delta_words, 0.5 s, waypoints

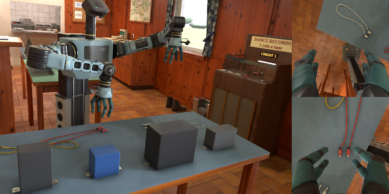R -187 457 1171, -9 99 -9, -74 -1 68, 59, tips 19 -37 131, 19 39 132, -19 39 132, -19 -39 132. L 186 212 1508, 0 100 0, -60 0 -80, 112, tips 19 66 131, 19 -66 131, -19 -66 131, -19 66 131. Base. Camera 571, 3 29 96, 100 -9 0

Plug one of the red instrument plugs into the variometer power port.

R left 1 down 59 away 1 tipaway 0 close 35t500516499i500481499m500481499r500518500 L right 0 B500500500
